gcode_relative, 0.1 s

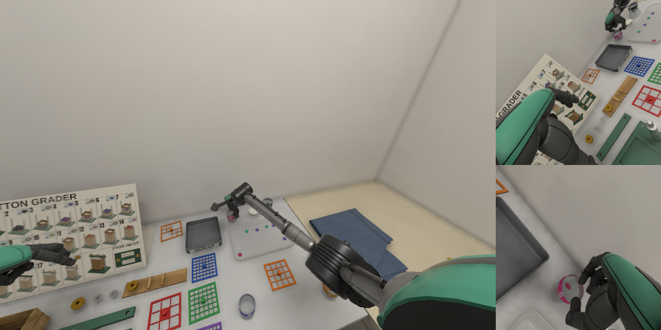R 645 -201 51, 2 -13 -99, 99 12 0, 11, tips 18 28 107, 18 66 108, 7 43 73, -10 41 64, -21 39 59. L 403 269 251, 1 0 -100, -87 49 -1, 96, tips 15 12 123, 24 -105 124, 6 -106 125, -10 -40 66, -22 -39 60. Base. Camera 105 -35 617, 80 -35 -48, -39 -92 2

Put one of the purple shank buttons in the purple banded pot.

T1 G91 G1 X-8.7 Y-7.4 Z-0.6 A0.0 B0.0 C-7.1 S11.9
T1 M100 (ring) 0.0 0.0 1.0
